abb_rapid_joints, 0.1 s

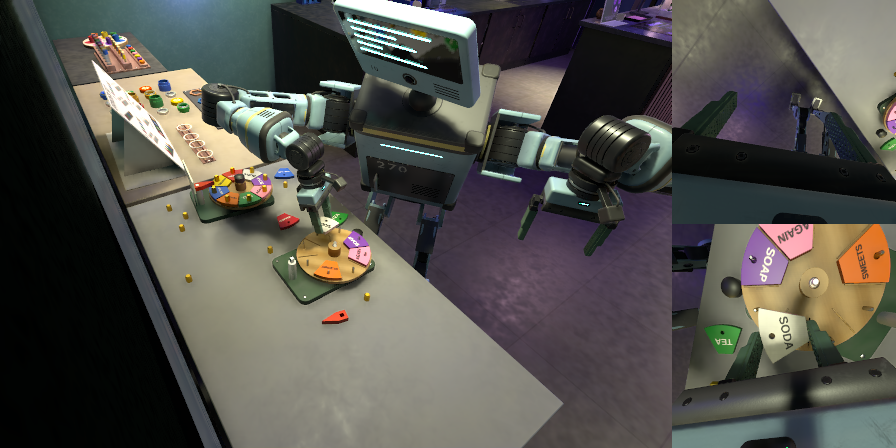R joints 140 57 -102 134 -77 72 -13, 379 -175 90, 0 24 -97, 100 -3 -1, 55. L joints 151 59 -88 103 -69 112 -131, 457 329 265, 0 0 -100, 0 -100 0, 110. Torso joints 323. Base. Camera 1098 77 740, -73 -22 -65, -32 94 5
T_ROB_R: MoveAbsJ [140.2,57.1,-102.0,134.3,-77.4,71.9,-13.2], vmax, fine, tool0;
T_ROB_R: g_MoveTo 55.3;
T_ROB_L: MoveAbsJ [151.2,59.0,-88.2,103.4,-68.5,111.6,-131.2], vmax, fine, tool0;
T_ROB_L: g_MoveTo 110.0;
Set_torso [322.6];
Set_base [0.0,0.0,0.0];

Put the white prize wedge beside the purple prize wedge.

T_ROB_R: MoveAbsJ [139.5,53.8,-102.0,135.2,-76.9,69.2,-17.8], vmax, fine, tool0;
T_ROB_R: g_MoveTo 44.2;
T_ROB_L: MoveAbsJ [151.0,59.1,-88.3,103.5,-68.6,111.4,-131.2], vmax, fine, tool0;
Set_torso [324.0];
